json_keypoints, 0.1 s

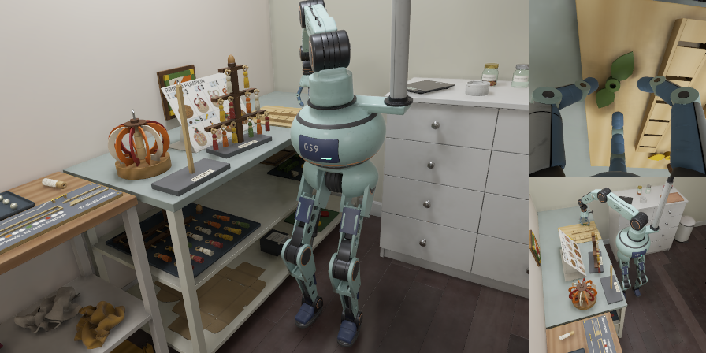R -565 -367 810, 0 0 -100, 91 -41 0, 58, tips 0 -37 146, 32 18 146, -32 19 146. Base. Camera 1178 566 1283, -75 -53 -40, -55 83 -7
{"arm": {"points": [-565.9, -367.5, 930.5, -600.9, -351.4, 810.3, -529.7, -383.3, 810.6], "thumb": [0.0, -36.8, 146.2], "index": [32.1, 18.5, 146.5], "middle": [-32.2, 18.5, 146.3]}, "base": [0.0, 0.0, 0.000]}

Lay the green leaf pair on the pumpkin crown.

{"arm": {"points": [-566.8, -367.9, 913.5, -602.2, -352.0, 793.3, -530.3, -383.4, 793.6], "thumb": [0.0, -36.3, 146.3], "index": [32.5, 18.6, 146.6], "middle": [-32.4, 18.8, 146.4]}}
